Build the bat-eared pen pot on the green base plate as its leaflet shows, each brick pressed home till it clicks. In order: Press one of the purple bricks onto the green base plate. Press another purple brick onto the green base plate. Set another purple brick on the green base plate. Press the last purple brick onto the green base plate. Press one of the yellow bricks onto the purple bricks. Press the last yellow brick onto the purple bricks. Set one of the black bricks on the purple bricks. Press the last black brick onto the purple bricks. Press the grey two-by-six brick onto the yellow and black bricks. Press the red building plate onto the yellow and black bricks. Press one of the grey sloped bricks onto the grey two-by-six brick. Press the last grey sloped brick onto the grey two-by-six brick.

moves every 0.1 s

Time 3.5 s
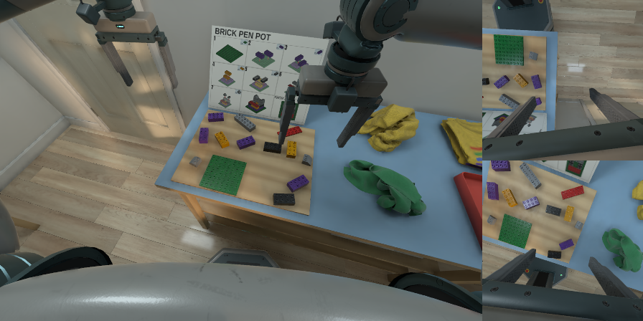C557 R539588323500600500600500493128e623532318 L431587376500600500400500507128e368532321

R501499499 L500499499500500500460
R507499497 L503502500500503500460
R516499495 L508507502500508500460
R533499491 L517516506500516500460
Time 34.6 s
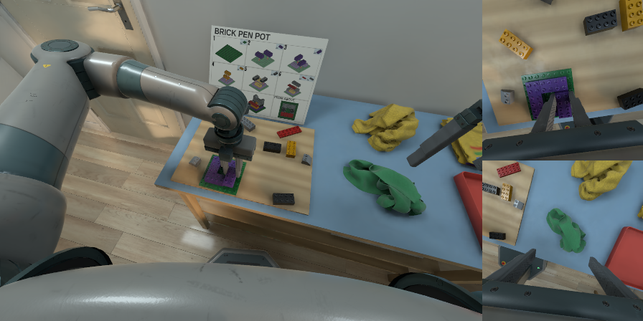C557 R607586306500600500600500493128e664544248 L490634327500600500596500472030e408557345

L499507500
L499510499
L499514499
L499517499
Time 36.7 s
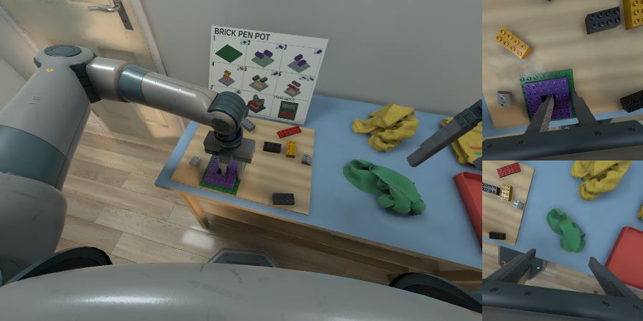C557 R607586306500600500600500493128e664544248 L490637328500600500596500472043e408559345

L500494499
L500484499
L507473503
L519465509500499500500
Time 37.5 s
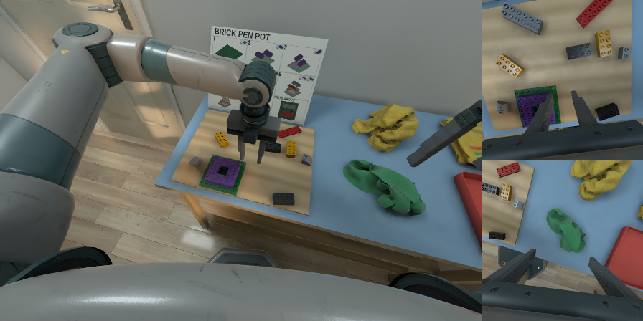C557 R607586306500600500600500493128e664543248 L508625337500600500597500475043e422550349

L571501535
L571502536501496499500
L568505534501496499500
L563510532
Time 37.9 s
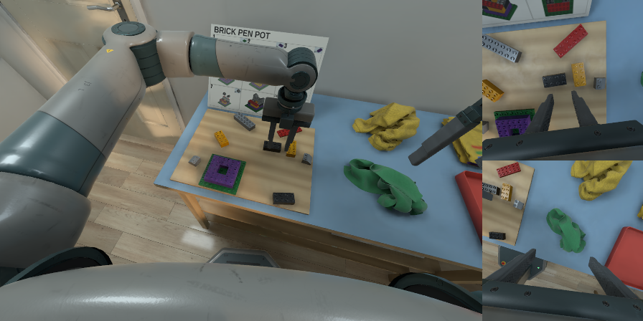C557 R607585306500600500600500493128e663543248 L531625348499600499598501479043e444551350

L551514525501498499500
L535517518
L519515510502499499500
L508510505
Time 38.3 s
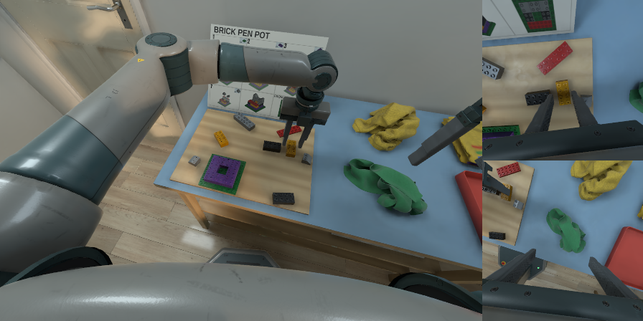C557 R607585305500600500600500493128e663543248 L542631354499600499598500481043e457555348

hold
L500501500
hold
hold
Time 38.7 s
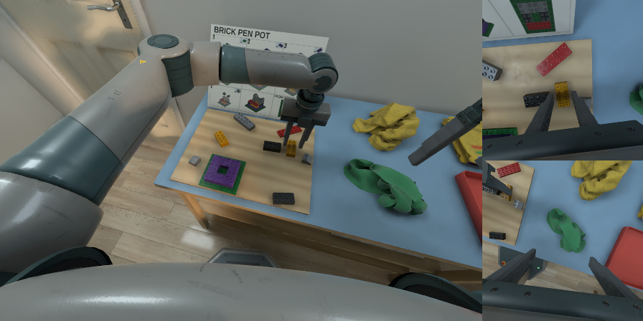C557 R607585305500600500600500493128e663543248 L543631354500600500598500481043e458555348

L499506499
L499512499
L499515499500499500500
L499514499
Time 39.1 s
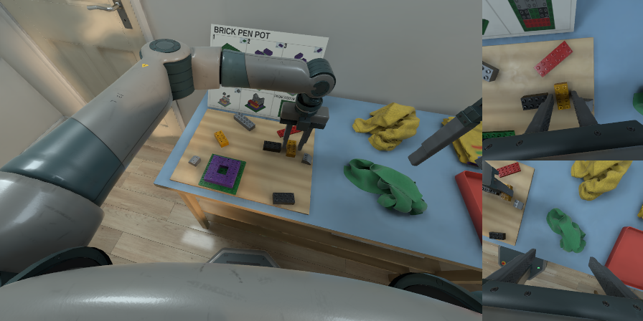C557 R607585306500600500600500493128e663543248 L543634354500600500598500481043e458557347

L499509499
hold
hold
hold
hold
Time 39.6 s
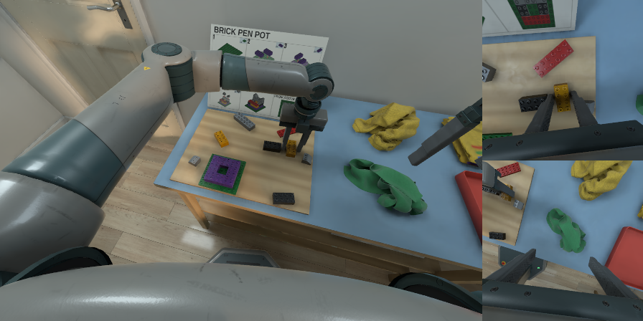C557 R607585305500600500600500493128e663543248 L543637354500600500598500482043e458559347

L499499499500500499460
L499499499500500499460
L499499499500500500460
L499499499500500500490
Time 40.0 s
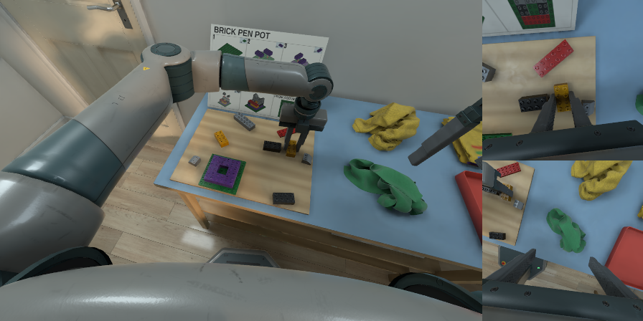C557 R607585305500600500600500493128e663543248 L543637354500600500598500482030e458559347

L499494499500500500490
L499484499500500500490
L494472498500497500500
L485461496500490500500
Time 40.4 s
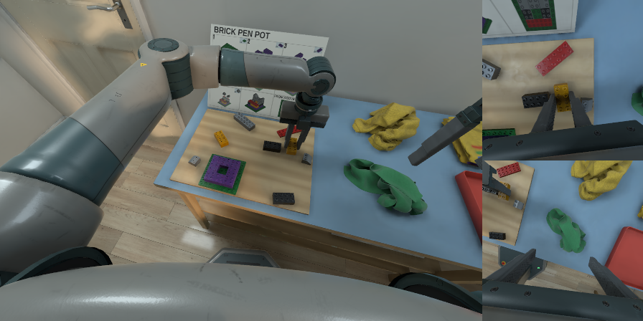C557 R607585305500600500600500493128e663543248 L542632354500600500599500483030e458557347

L469459492500480500500e470475506
L451465487499468500500e453478506
L436476483499458500500
L427486481499451500500
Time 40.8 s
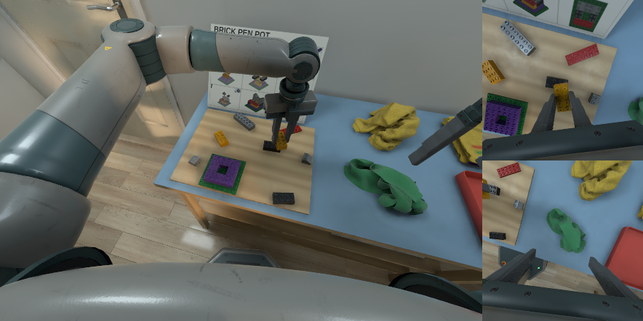C557 R607584306500600500600500493128e663543248 L527621350501600501598499519030e444549350

L423493480499449500500
L422496479499448501500
L422497479499448501500e427497490
L422498479499447501500e428498486
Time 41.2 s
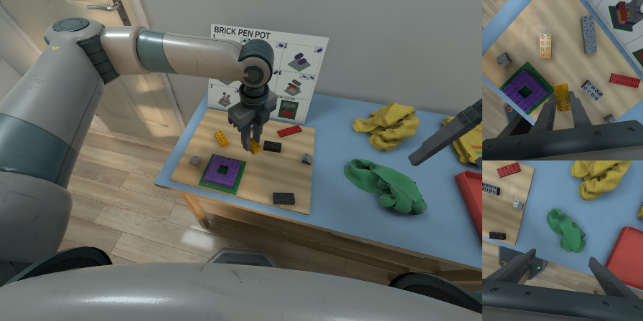C557 R607585305500600500600500493128e663543248 L502620344501600501571498570030e420549348

L427504480499451501500e431502484
L436513482498457501500e440508482
L451522486498468501500
L470524491499480501500
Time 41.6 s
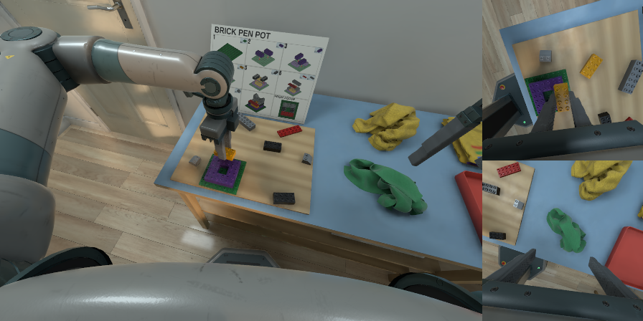C557 R608585306500600500600500493128e664543248 L483624339500600500533500594030e400550343

L485520495500490500500
L494512497500496500500
hold
hold
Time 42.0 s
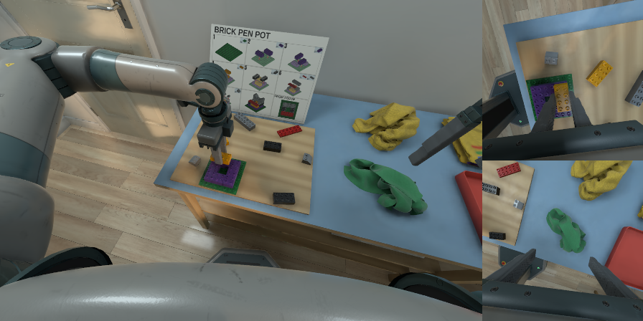C557 R607585306500600500600500493128e664543248 L481628338500600500528500596030e396553341

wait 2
L499501500
L499502500
L499504500
L499505499
